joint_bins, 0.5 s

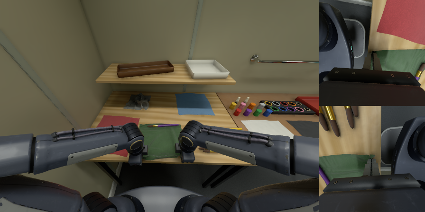R joints -22 3 13 131 -25 55 -40, 281 -114 15, 9 0 -100, -100 0 -9, 2. L joints -24 5 16 131 -25 55 -35, 271 94 15, 9 0 -100, 100 0 9, 6. Torso joints 310. Base. Head 0 42. Camera 55 0 550, 74 0 -67, 0 -100 0

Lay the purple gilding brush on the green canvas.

128 127 128 127 130 131 126 49 128 127 128 126 130 131 126 49 128 128 128 128 128 128
